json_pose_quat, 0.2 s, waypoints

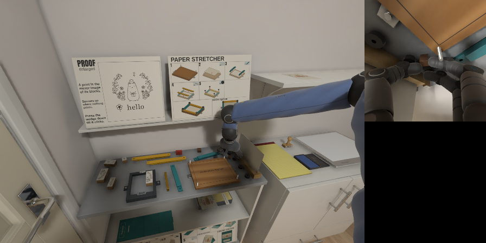R 751 -511 20, 27 -33 -90, 78 63 0, 6, tips 0 -18 159, 15 15 161, -15 7 158. Base. Head -16 28. Camera 144 -32 643, 85 -23 -47, -27 -96 0
{"arm": {"position": [0.751, -0.511, 0.020], "rotation": [0.200, 0.420, 0.880, -0.092], "gripper": 0.006, "thumb": [0.000, -0.018, 0.159], "index": [0.015, 0.015, 0.161], "middle": [-0.015, 0.007, 0.158]}, "base": [0.000, 0.000, 0.000], "head": [-0.271, 0.485]}

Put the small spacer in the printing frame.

{"arm": {"position": [0.751, -0.511, 0.024], "gripper": 0.000, "thumb": [0.000, -0.012, 0.156], "index": [0.015, 0.008, 0.158], "middle": [-0.015, 0.007, 0.157]}}
